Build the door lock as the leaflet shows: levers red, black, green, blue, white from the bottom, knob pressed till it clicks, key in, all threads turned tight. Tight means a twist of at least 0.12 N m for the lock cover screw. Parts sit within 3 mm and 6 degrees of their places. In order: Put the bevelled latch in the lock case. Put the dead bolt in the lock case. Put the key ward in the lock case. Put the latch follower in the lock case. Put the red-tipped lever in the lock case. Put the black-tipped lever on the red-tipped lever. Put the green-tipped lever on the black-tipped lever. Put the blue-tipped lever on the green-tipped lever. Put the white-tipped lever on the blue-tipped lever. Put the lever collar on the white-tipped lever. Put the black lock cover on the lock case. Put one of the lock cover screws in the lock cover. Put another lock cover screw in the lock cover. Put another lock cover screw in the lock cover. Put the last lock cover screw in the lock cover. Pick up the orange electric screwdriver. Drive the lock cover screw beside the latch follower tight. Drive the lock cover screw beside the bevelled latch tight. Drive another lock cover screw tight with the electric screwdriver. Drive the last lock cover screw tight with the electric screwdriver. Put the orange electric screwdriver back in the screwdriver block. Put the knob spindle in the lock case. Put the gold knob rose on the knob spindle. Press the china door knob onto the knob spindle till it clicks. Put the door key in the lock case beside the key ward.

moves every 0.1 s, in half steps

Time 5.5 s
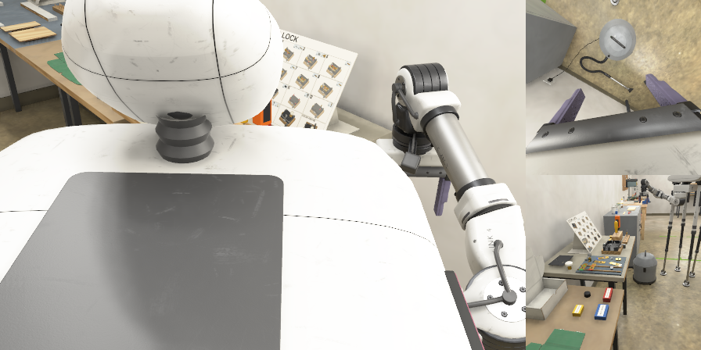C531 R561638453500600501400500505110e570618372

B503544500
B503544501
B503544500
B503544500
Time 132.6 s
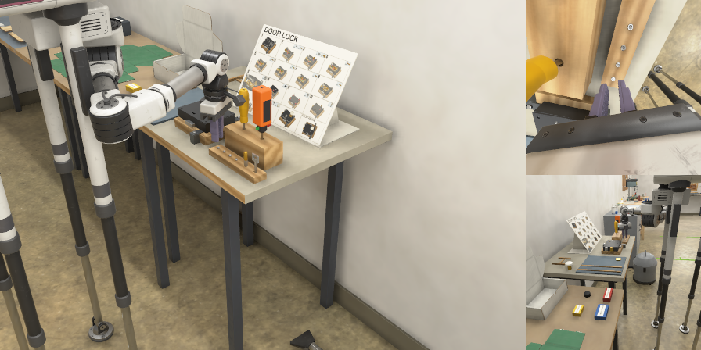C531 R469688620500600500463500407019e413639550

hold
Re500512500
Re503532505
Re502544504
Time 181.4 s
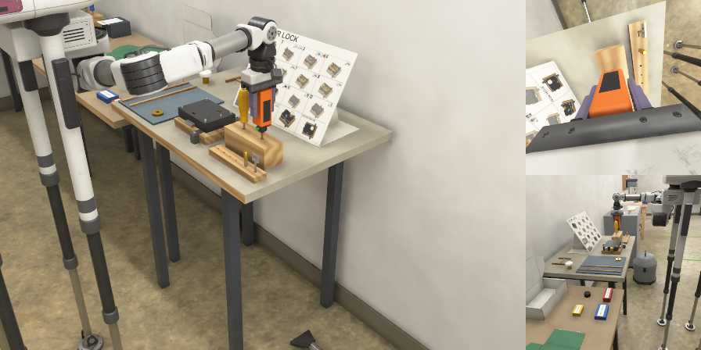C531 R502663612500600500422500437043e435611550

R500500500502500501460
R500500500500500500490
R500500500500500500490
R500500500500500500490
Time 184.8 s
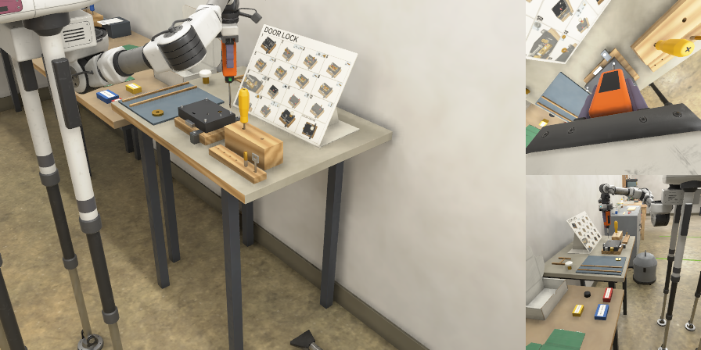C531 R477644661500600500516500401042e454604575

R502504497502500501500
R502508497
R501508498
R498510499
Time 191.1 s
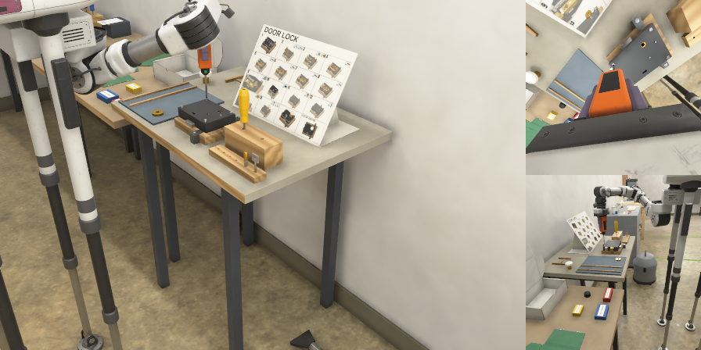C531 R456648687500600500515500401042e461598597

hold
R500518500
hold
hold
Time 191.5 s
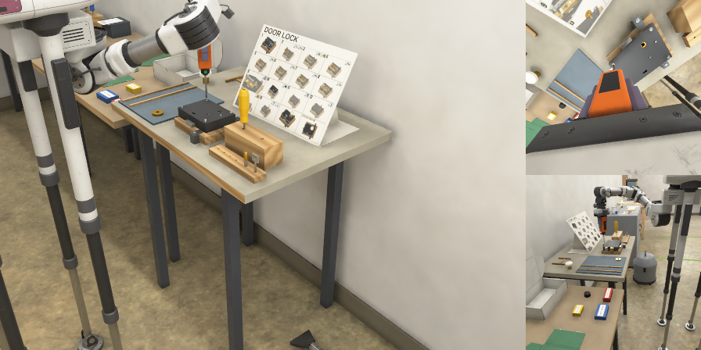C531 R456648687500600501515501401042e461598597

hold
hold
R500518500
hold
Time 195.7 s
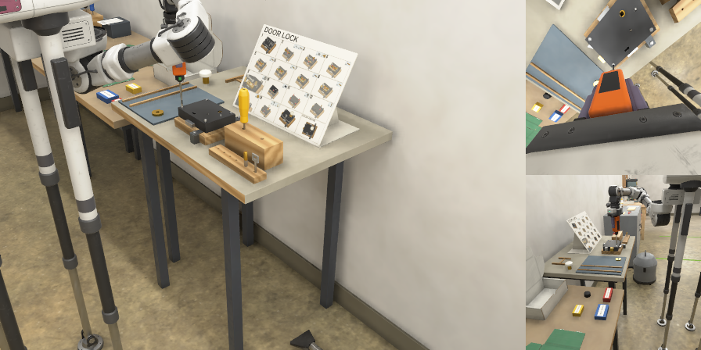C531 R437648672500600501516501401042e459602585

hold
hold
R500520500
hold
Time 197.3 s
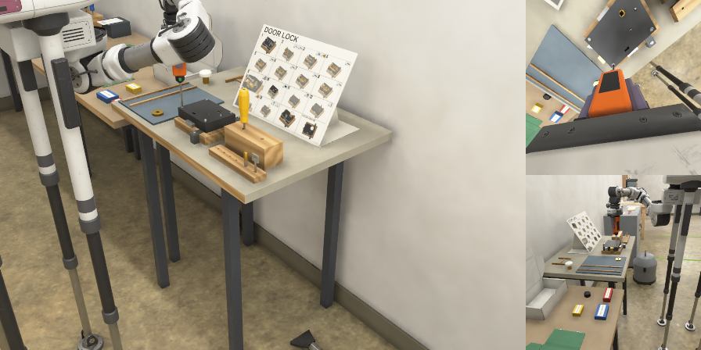C531 R437648672500600500515500401042e459602585

hold
hold
R500520500
hold
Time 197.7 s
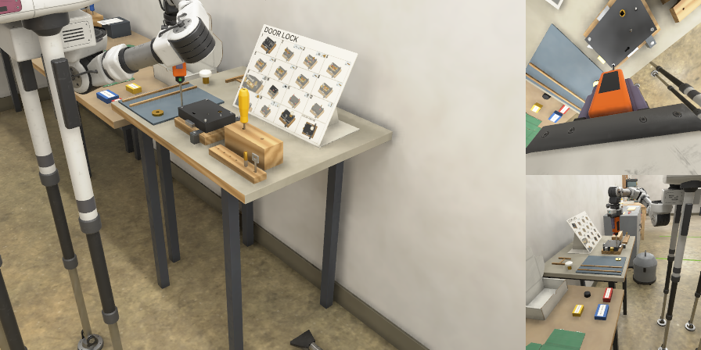C531 R437649672500600500516501401042e459602585

hold
hold
hold
R500496500499500502500
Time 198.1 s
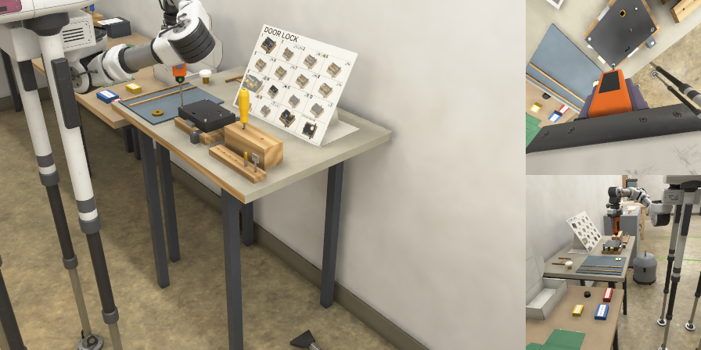C531 R437649672500600500517500401042e459602585

R504476495
R522466472500500500500
R542466446
R558482429
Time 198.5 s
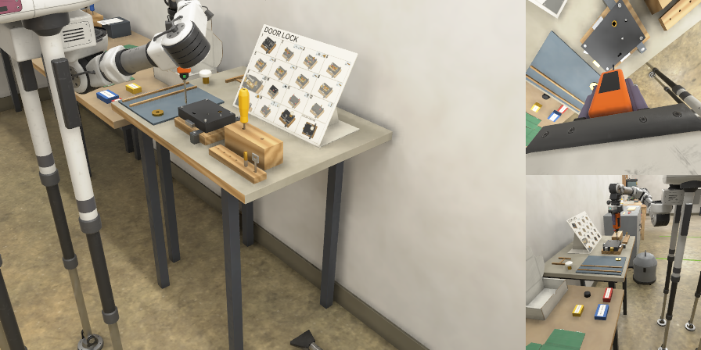C531 R443643665500600501517501401042e456603579

R566494422e459524420
R566500419499502502500e447512418
R559500424e443496427
R544506443e449484448
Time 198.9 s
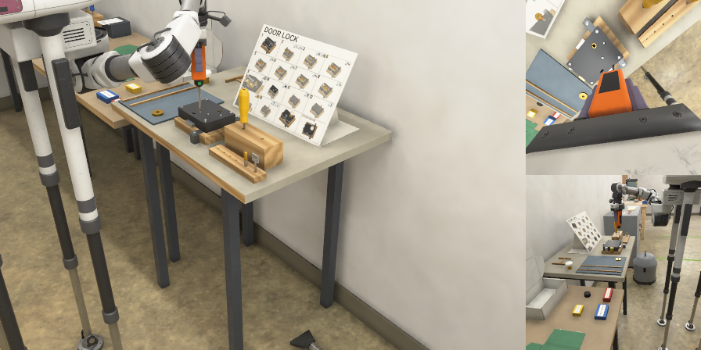C531 R456644649499600500516501401042e447606563

R529510467e468488470
R513508487
hold
R500498500
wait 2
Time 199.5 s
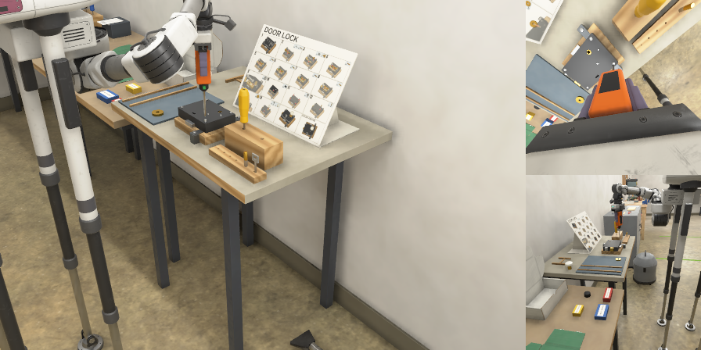C531 R459645646499600500516500401042e442605559

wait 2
R500500497
R501502496
R501506496
R498508499
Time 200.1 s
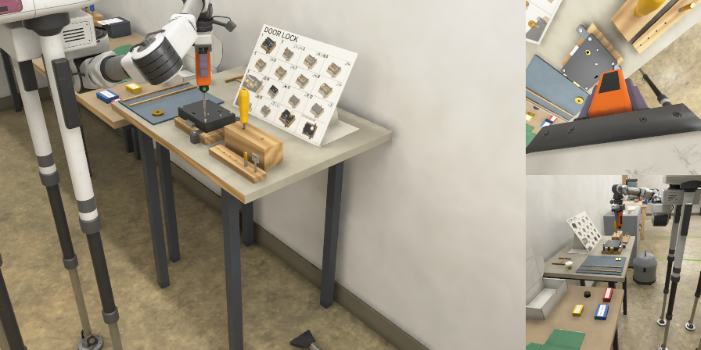C531 R459646645499600500516500401042e442606558

R500510500
R500512500
R500516500
R498518499
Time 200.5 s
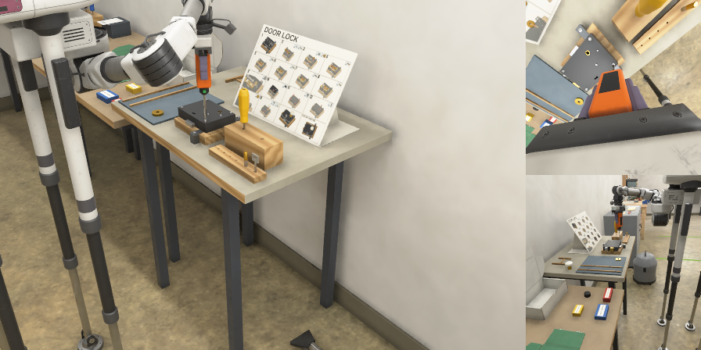C531 R459648645499600500516500401042e442607558

R498520499
hold
hold
R500520500
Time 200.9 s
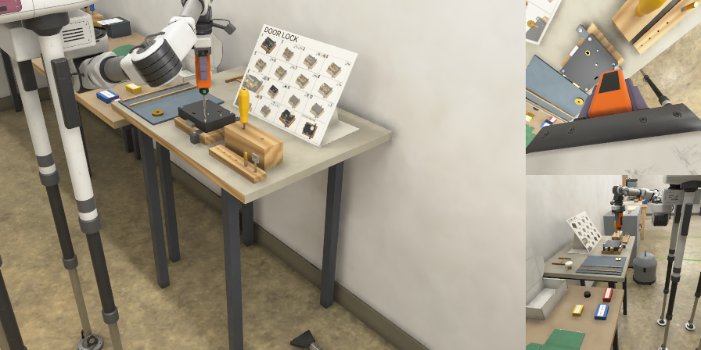C531 R458648645500600501516501401042e442607558

hold
hold
hold
R500520500
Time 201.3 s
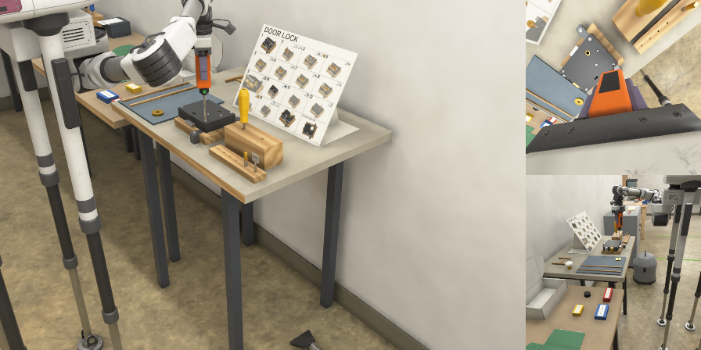C531 R459648645500600500516501401042e442607558

hold
R500520500
hold
hold
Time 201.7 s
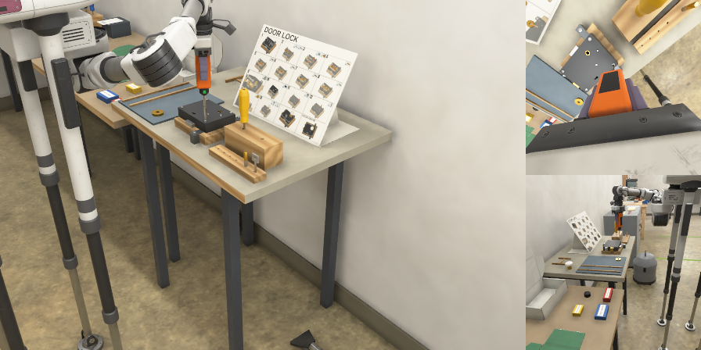C531 R459648645500600500516500401042e442607558

hold
hold
R500520500
hold
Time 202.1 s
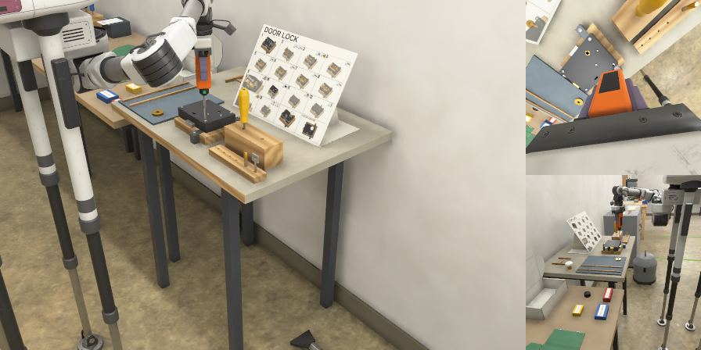C531 R459648645500600500516500401042e442607558

hold
hold
hold
hold
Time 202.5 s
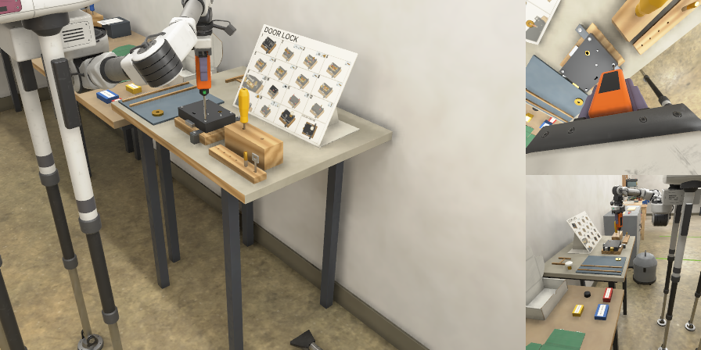C531 R459649645500600500516500401042e442607558

R498520499
hold
hold
hold
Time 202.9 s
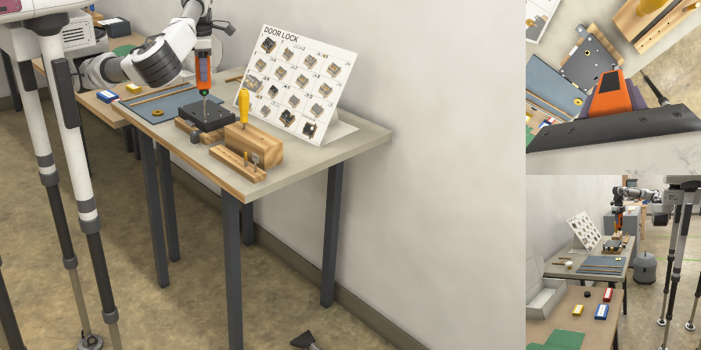C531 R458649645500600501517501401042e442607558

R500518500499504502500
hold
hold
hold
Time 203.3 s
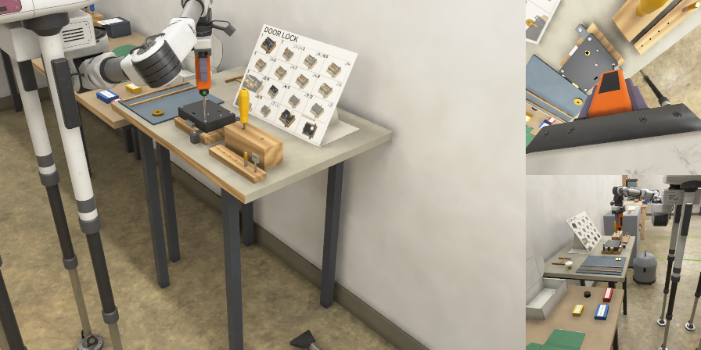C531 R458649645500600501517501401042e442607558

R500498500499502502500
R501478498499500502500
R506448492
R512422479498506499500
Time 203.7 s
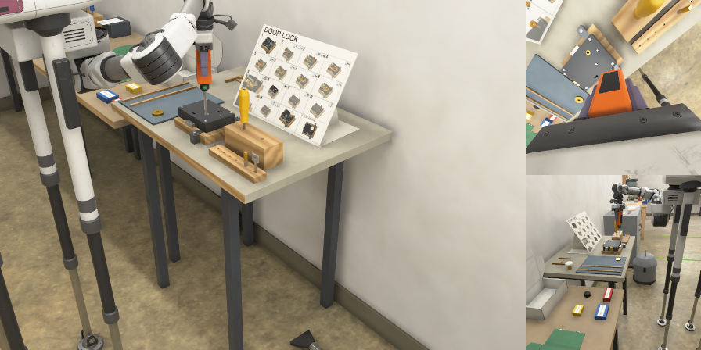C531 R459642644499600500516500401042e442606558

R531432448498530499500
R556452419500556500500
R574470403500570500500
R585482404500574500500
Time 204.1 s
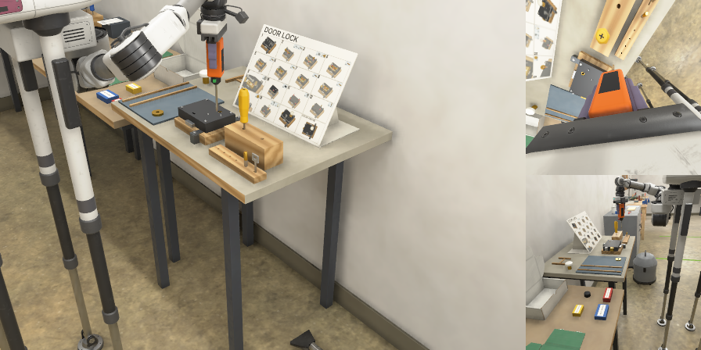C531 R471633627499600500477500403042e432601552

R601486416498574499500
R614490432498574499500e501486508
R613502449498572499500
R604520464498566499500
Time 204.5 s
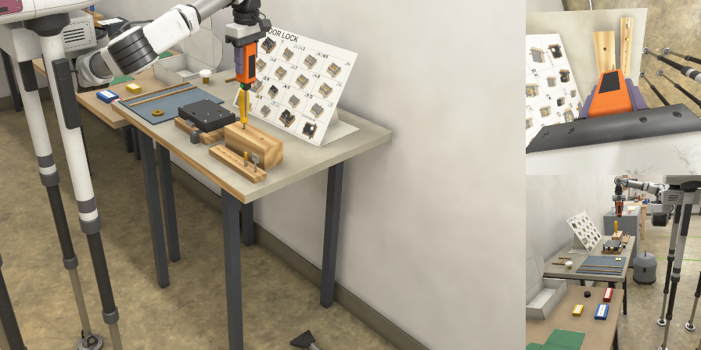C531 R493633613499600501431500427042e430598552

R576544478500542497500
R544562489500518497500
R518556496
R504536501
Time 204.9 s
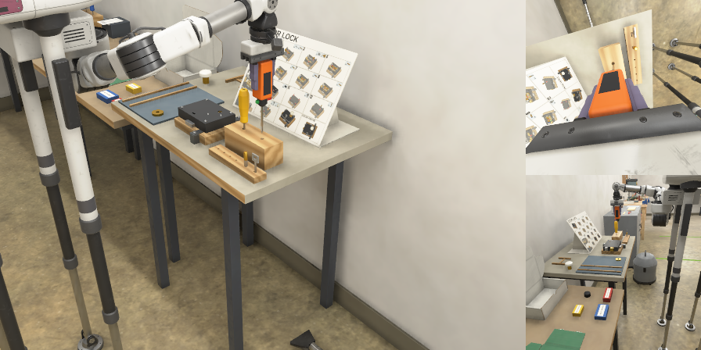C531 R502644611500600501422500438042e434601553

R499516502
hold
hold
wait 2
R500504500
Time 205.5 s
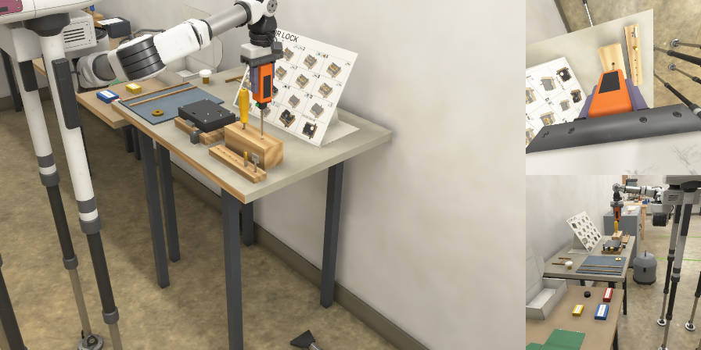C531 R502645611500600501422500437042e434602553

R502512501
R502516501
R500516500
R500524500
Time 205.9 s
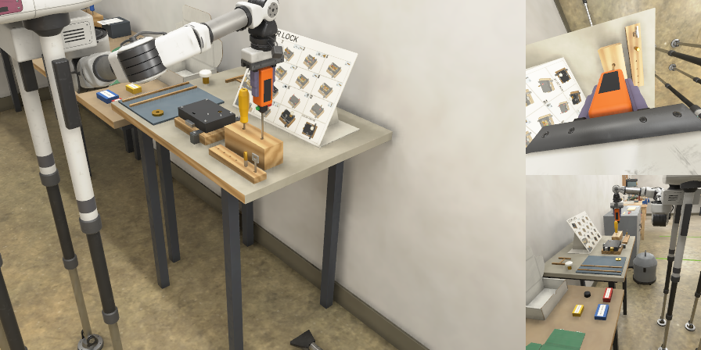C531 R502648611500600501422500437042e434604553

R498534499
R500540500
R500540500
R500540500
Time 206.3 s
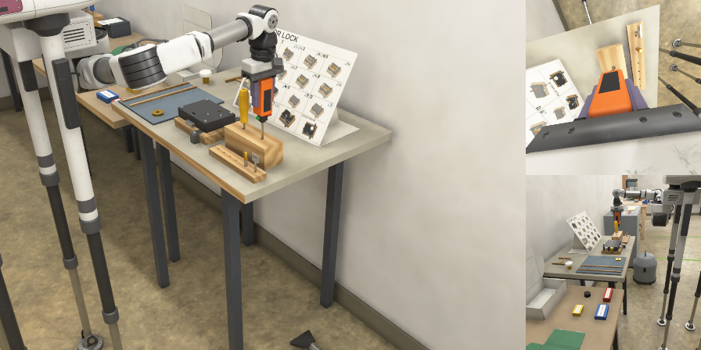C531 R502656611500600501422500437042e435607551

R498540499
R498530499
R500516500
R500504500
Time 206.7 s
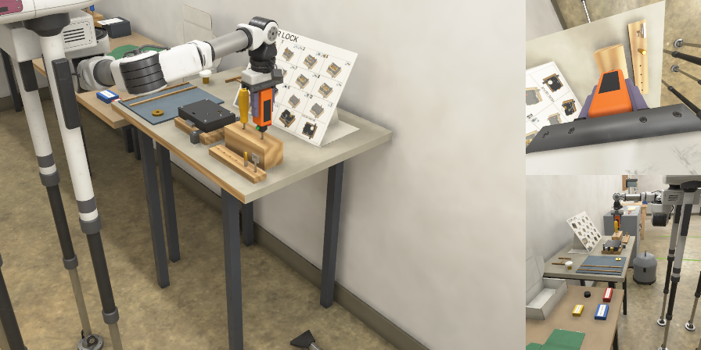C531 R502663611500600501422500437042e435610550

R500500500
hold
hold
R500500500500500500515
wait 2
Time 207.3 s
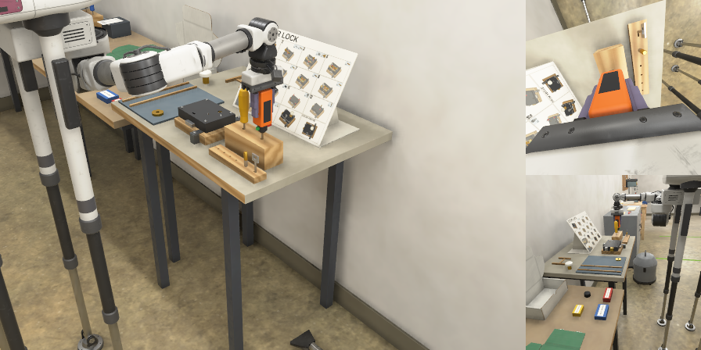C531 R502664611500600501422500437043e435610550

hold
hold
hold
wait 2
R500482500
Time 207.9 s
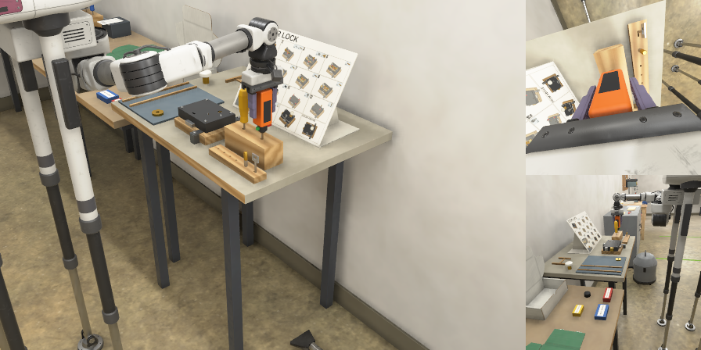C531 R502663611500600501422500437057e435610550

R501460498
R501426498
R500396500e499462514
R502374501e498450522
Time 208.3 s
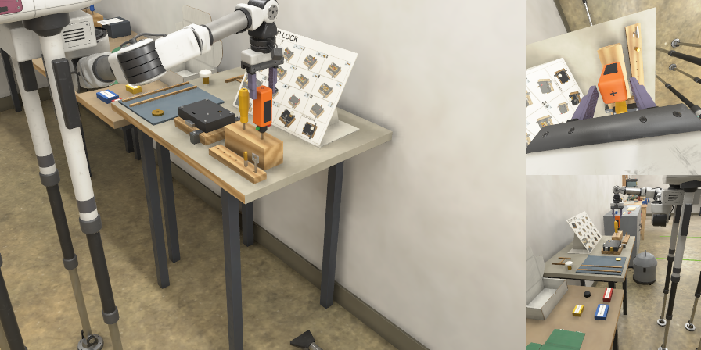C531 R502649611500600501422500437057e434604552

R502368501e505454526
R500364500e514466531
R497374498500500500464e522486527
R488426480506500505500e505498504
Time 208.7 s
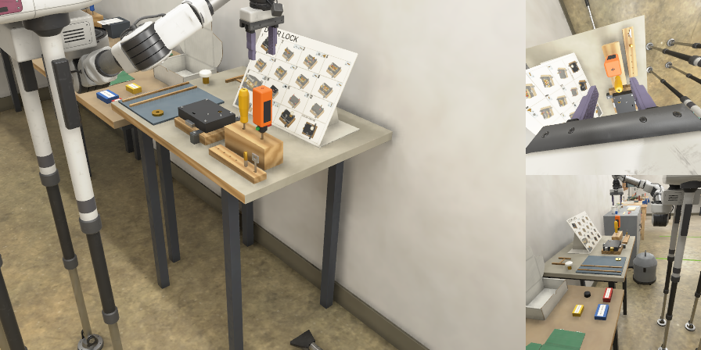C531 R501619611500600502422501437057e437597558

R477490462511500511500e476506476
R469558448515500514500e460532451
R467600449515500514500e449540442
R469620453516500512500e449550442
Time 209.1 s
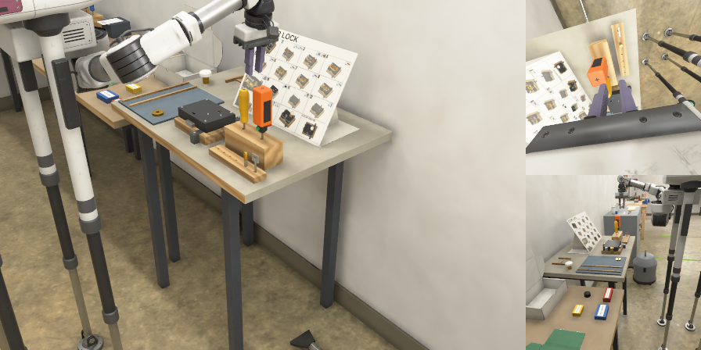C531 R495632601490599512422500437021e430602550

R470622457516502512500e451550449
R476614466513502510500e461542462
R484606475508500506500e473538473
R491598485e485544480
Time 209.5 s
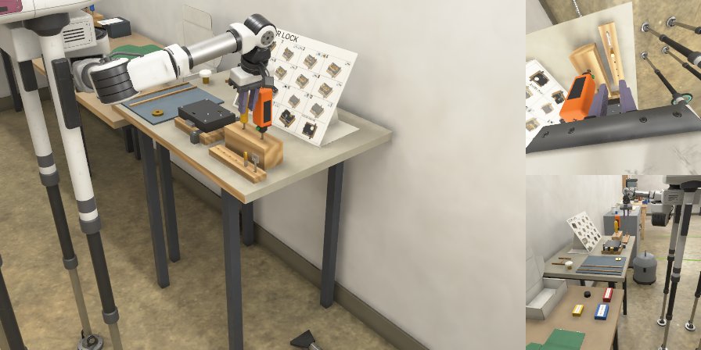C531 R491656594485597520422500437021e421611541

R496596492
R497594498
R498590499
R500568500
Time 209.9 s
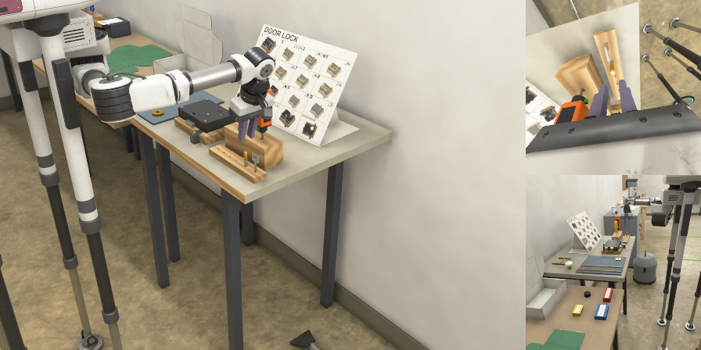C531 R490675594485597519422500437021e420621539

R500544500
R500520500
hold
hold
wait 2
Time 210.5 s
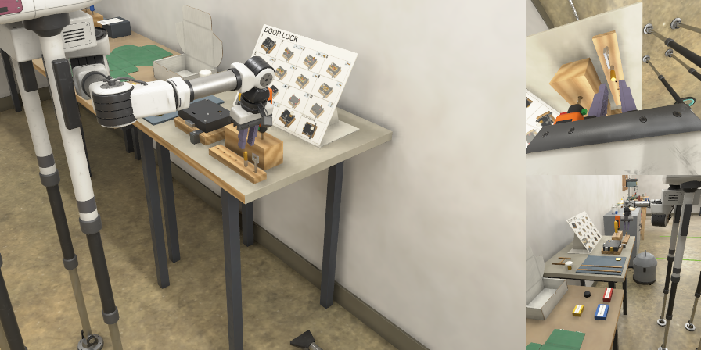C531 R490679594485597519422500437021e420624538

R500512500
R500526500
R500534500
R500534500
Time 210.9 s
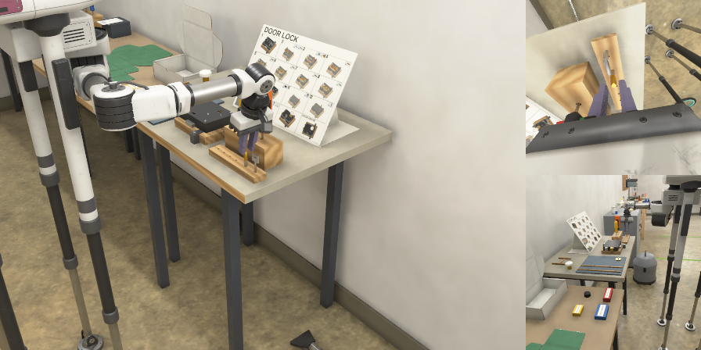C531 R490684594485597519422500437021e420626538

R500528500
R500518500
R500508500
hold
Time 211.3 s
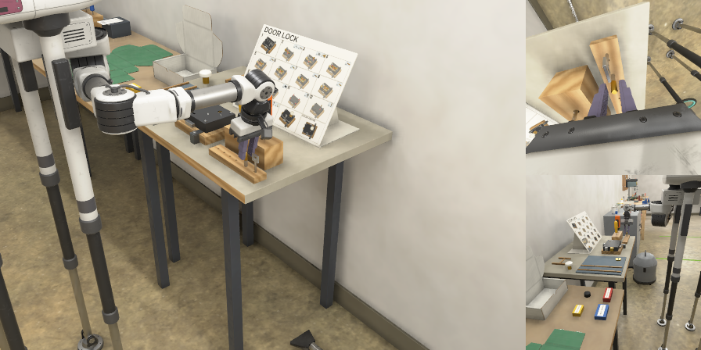C531 R490688594485597519422500437021e421628538

hold
R500500500500500500479
hold
hold
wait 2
